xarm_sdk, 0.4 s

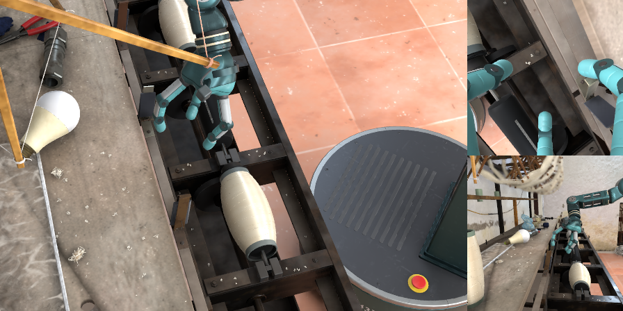R 403 419 773, 13 44 -89, 98 -22 4, 84, tips 0 -50 152, 44 25 152, -44 25 152. Camera -41 1169 1857, 25 -54 -80, -88 -47 4
arm.set_servo_cartesian([402.6, 418.9, 773.3, 177.6, -26.9, 78.5])
arm.set_gripper_position(483)
arm.move_thumb(0.0, -49.9, 152.3)
arm.move_index(43.8, 25.3, 152.3)
arm.move_middle(-43.6, 25.2, 151.9)

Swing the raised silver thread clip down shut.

arm.set_servo_cartesian([428.0, 393.1, 793.0, 177.6, -26.8, 78.5])
arm.move_thumb(0.0, -49.2, 152.2)
arm.move_index(43.3, 25.2, 152.3)
arm.move_middle(-43.8, 25.6, 152.0)
